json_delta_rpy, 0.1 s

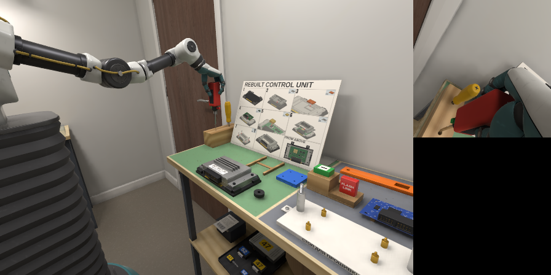R 739 -197 249, 5 -5 -100, 97 -22 6, 35, tips 3 22 123, 19 70 125, 2 75 126, -15 62 121, -28 65 109. Base. Camera 69 -874 356, 63 71 -32, 72 -68 -9

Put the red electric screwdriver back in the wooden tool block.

{"arm": {"position": {"x": -1.0, "y": 1.0, "z": -0.7}, "rotation": {"roll": -0.7, "pitch": -0.3, "yaw": -0.6}, "grip": 0.21}}
